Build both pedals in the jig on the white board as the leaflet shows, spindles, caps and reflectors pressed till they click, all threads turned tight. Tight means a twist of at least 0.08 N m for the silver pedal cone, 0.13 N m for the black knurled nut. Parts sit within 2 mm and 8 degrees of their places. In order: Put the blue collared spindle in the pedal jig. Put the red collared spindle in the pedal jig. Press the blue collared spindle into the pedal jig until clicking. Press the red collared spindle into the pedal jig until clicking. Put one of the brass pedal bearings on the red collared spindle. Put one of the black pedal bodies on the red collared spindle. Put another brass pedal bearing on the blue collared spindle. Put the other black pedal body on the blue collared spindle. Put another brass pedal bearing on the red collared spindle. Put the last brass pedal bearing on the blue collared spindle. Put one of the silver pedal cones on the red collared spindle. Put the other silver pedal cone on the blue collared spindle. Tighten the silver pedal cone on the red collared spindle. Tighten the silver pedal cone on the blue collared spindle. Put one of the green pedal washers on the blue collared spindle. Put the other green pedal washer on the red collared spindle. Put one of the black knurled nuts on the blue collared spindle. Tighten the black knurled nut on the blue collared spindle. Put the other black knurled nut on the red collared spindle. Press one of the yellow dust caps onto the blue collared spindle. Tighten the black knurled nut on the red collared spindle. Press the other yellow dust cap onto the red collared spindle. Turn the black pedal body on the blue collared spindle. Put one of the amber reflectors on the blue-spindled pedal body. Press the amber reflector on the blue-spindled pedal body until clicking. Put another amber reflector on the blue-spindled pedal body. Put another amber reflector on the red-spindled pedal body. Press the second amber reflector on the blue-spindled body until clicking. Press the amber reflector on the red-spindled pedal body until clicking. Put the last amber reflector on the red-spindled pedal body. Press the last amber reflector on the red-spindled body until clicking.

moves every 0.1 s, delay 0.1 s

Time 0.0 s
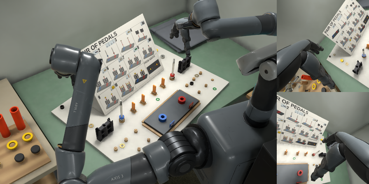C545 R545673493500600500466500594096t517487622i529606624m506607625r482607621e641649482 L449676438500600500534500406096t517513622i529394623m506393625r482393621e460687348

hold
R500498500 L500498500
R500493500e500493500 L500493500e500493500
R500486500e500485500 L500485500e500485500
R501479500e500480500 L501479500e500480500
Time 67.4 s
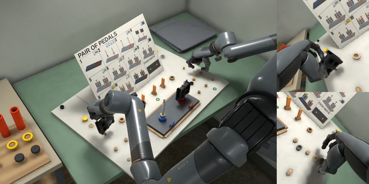C545 R577745540500600500414500551017t517523608i526570609m506543575r487540567e680667505 L470731448500600501573501432006t517471608i525441609m506455564r487458557e515690345

hold
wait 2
R501499500
hold
hold
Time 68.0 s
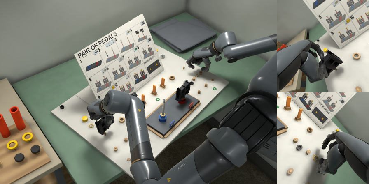C545 R577744540500600500414500551017t517523608i526570609m506543575r487540567e680667505 L469731448500600501573501432006t517471608i525441609m506455563r487458557e515690345

hold
R499509500 L511491511500501501500
R499519499 L523481523500502502500
R500522500 L531475530499503503500
R500520500 L535473532499503503500
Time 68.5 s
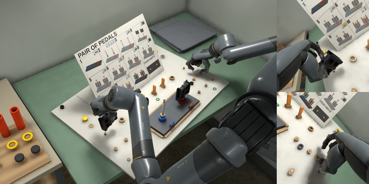C545 R577748540500600500414500551017t517523608i526570609m506543575r487540567e679670504 L474728452498600501572502431006t517471608i525441609m506455563r487458557e515691348

R500515500e495507499 L539473528499503503500e495501524
R500511500e497504500 L544474521499503502500e496501522
R500505500e498503500 L548475513499503502500e499503518
Re499502499 L551477508499502502500
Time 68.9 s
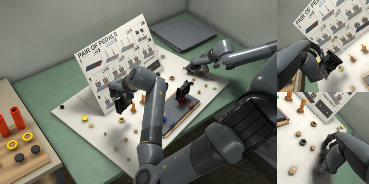C545 R577755540500600500414500551017t517523608i526570609m506543575r487540567e678674503 L491716464494600500569504428006t517471608i525441609m506455563r487458557e513692358

L551479503499502502500
L551480501
L550482499499502501500
L546485499499502501500
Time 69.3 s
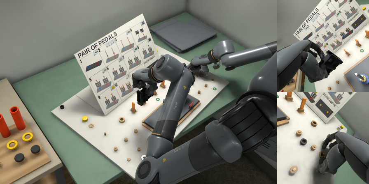C545 R577756540500600500414500551017t517523608i526570609m506543575r487540567e678674503 L513707465491600500567506426006t517471608i525441609m506455563r487458557e515694365

L534494499499502501500
L521504500499502501500
L510506500
Ri500501500
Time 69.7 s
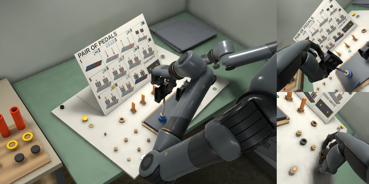C545 R577756540500600500414500551017t517523608i526570609m506543575r487540567e678674503 L528704465489599499565507424006t517471608i525441609m506455563r487458557e517696370

L500501500
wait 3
L499500500
hold
hold
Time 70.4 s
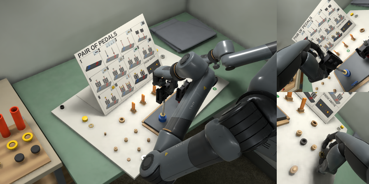C545 R577756540500600500414500551017t517523608i526570609m506543575r487540567e678674503 L528705465489599499565506424006t517471608i525441609m506455563r487458557e518697370

hold
L499501500500500499500
L499502500499501499500
Rt500499500i500499500 L499503500
L500503500
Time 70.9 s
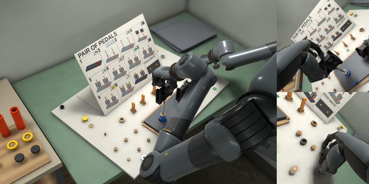C545 R577756540500600500414500551017t517523608i526570609m506543575r487540567e678674503 L528705465490599498564505423006t517471608i525441609m506455563r487458557e518697370

L500505499t502493496i499507497r500499499
L500507499
Ri500501500 L500509500
L500511500
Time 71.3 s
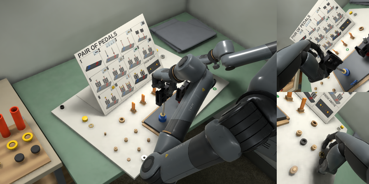C545 R577756540500600500414500551017t517522608i526569609m506543575r487540567e678674503 L528708464490599498564505423006t517471607i525440609m506455563r486457556e518697369

L500517500e500501492
Rt500501500 L500523499e501502490
L499527499e503503489
L498531500e505504488
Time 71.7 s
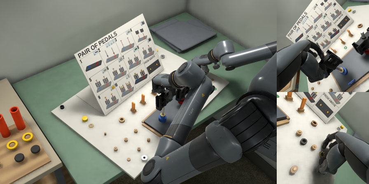C545 R577756540500600500414500551018t517523608i526570609m506543575r487540567e678674503 L529716464490599498564505423006t517471607i525440609m506455563r486457556e518698366

L498531500e505503489
R499501500 L497528500e504503491
L497519500
L496513501
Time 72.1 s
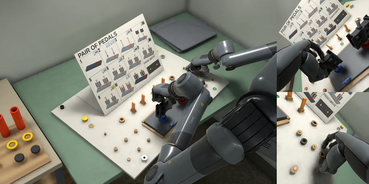C545 R577756540500600500414500551017t517523608i526570609m506543575r487540567e678674503 L529727464490599498564505423006t518471607i525441609m506455563r486457556e520699362

hold
hold
hold
Rt500502500i500497500 Lt501494498i500505498
Rt500504500i500495500 Lt500498499i500502499
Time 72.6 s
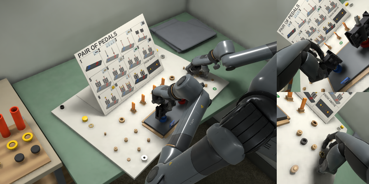C545 R577756540500600500414500551017t517523608i526570609m506543575r487540567e678674503 L529729464490599498564505423006t518471607i525441609m506455563r486457556e521700361

Rt500504500 L497501501t500501500i500499500
Rt500503500i500495500 L497500501
Rt500502500i500495500 L497498501t500502500i500498500
Rt500502500i500495500 L498494501t500503500i500497500
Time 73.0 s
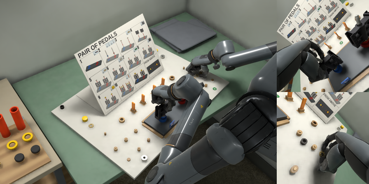C545 R577756540500600500414500551010t517527608i526564609m506543575r487540567e678674503 L528729464490599498564505423009t518473608i525440609m506455563r486457556e521700361

Rt500502500i500495500 L499480501t500506500i501493500m500500502r500501502
Rt500499500i500499500 L497468502500501500500t500508500i501492500m500501505r500501505
Rt500501499i500499499m500500499r500500499 L484477500500506500500t500503500m500502507r500501505
Rt501503498i500498498m500500497r500500497 L468494498500512500500t499499500m500501507r500501505
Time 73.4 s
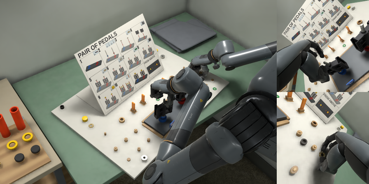C545 R577756540500600500414500551008t517527608i525561609m506543575r487540567e678674503 L527720465490599499563505422019t518480608i526432609m506456567r487458560e520699363

L456507496500516500500t500497500m500500506r500501505e481478471
Rt501503499i500496499m500500497r500500497 L451514496500518500500r500501504e482475471
Rt500503500m500500497r500500497 L449516496500518500500t500499500r500501503
Rm500500497r500500497 L449516496500518500500m500500501
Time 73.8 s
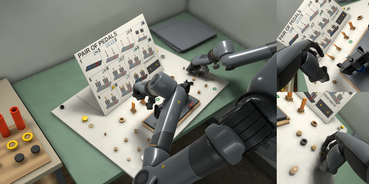C545 R577755540500600500414500551006t518529607i525560609m506543571r487540563e678674503 L508724464489599500542505409017t517478608i526431609m506456574r487459565e512690354

R500497500m500500497r500500497 L449516496500519500500
R500493500 L448516496500519500500
R500488501t501504499i500496498m500500497r500501498 L448516496500518500500
R500483501 L449516496500518500500
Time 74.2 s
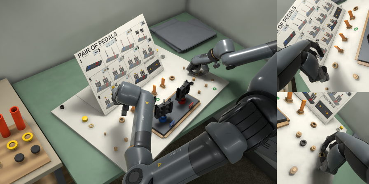C545 R577753540500600500414500551006t517529608i525560609m506544568r487541560e678673503 L486731463489599502515504401017t517477608i526431609m506456575r487460566e506680348

R500476500 L449516495500518500500
R501474500 L448515495500518500500
R500483500 L454514496500518500500
R500494500 L461513498500517501500
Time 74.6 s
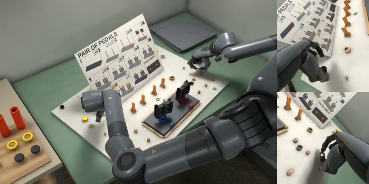C545 R577744540500600500414500551006t517529608i525560609m506543566r487541559e680667505 L464738461490599505489503401017t517477608i526431609m506456575r487460566e500671354

Ri500496498m500501499r500501499 L474515499500515501500
L486517499500512500500
L495512498500507500500
hold
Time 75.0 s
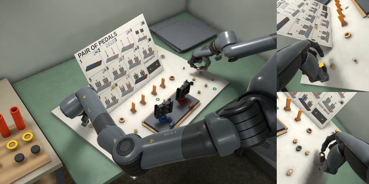C545 R577743540500600500414500551006t517529608i525560609m506544565r487542558e680666505 L454745461491599507469504405017t517477608i526431609m506456575r487460566e499672367

L500500499
hold
R499498499500499500500 L500502500
R496489493500497500500 L500510500
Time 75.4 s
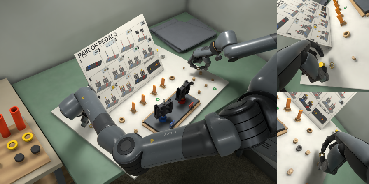C545 R577743540500600500414500551006t517529608i525560609m506544565r487542558e680666505 L454745461490599507468503405017t517477608i526431609m506456575r487460566e499673368

R493479485499494501500 L500518499499500501500
R487475473499492501500 L501521499
R482477464499492501500 L500519499
R480478459499492501500 L500516500
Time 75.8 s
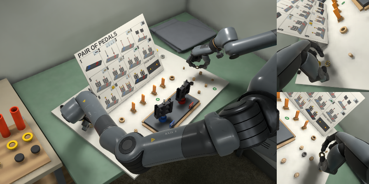C545 R573735532499600499410499543006t517529608i525560609m506544565r487542558e681661507 L454753461490599506468502405017t517477608i526431609m506456575r487460566e500675370

R480478459498492501500 L500511500
R480478460498492501500 L501506500
R480479459499492501500
R480479459499492501500
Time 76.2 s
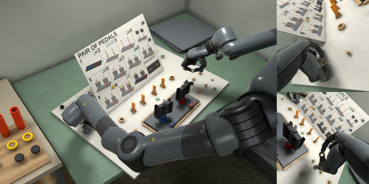C545 R564725514498600497405498532006t517529608i525560609m506544565r487542558e678662508 L454756461489599506468503405017t517477607i526431609m506456575r487460566e502677373

R479479460498492501500
R480479462498492502500 Li500499501
R482483465499492502500e481508506
R487494475499493501500
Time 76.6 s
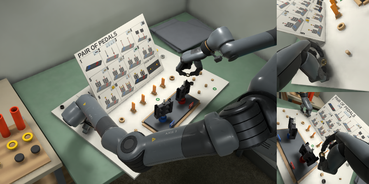C545 R555717497496600495402497521006t517529608i525560609m506544565r487542558e671667511 L454756461489599506468503405017t517477607i526431609m506456575r487460566e502677373

R492504485499494501500
R497506494
R499503499499499500500
hold
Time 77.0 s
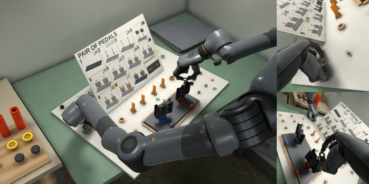C545 R552717491495600494401496514006t517529608i525560609m506544565r487542558e667670511 L454756461489599506468503405017t517477607i526431609m506456575r487460566e502677373

hold
R499501501498500498500 Lt500497501i500502501
R499502501496499497500 Lt500495500i499504500
R499502501497499498500 Li499505500
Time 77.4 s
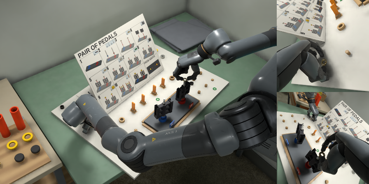C545 R552718491497600492401498514006t517529608i525560609m506544565r487542558e666670512 L454756461489599506468503405016t517476608i526431609m506456575r487460566e502677373

R499503501499500499500 Li499505500
R500505500 Lt500498500i499505500
R500507499 Li499505500
R500509499 Lt500498500i499505500
